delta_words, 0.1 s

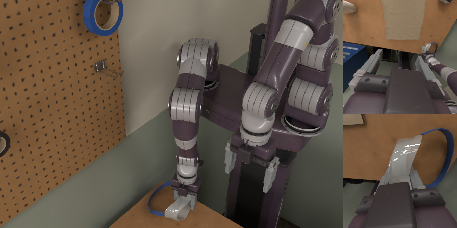R 60 1115 1001, -1 100 -1, -93 0 36, 47. L 194 701 718, 0 100 0, -78 0 62, 94. Camera 1149, 0 58 81, 100 -1 0

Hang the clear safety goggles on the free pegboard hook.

R left 4 up 8 near 4 ccw 1 tipleft 1 close 9 L right 0 tipaway 0
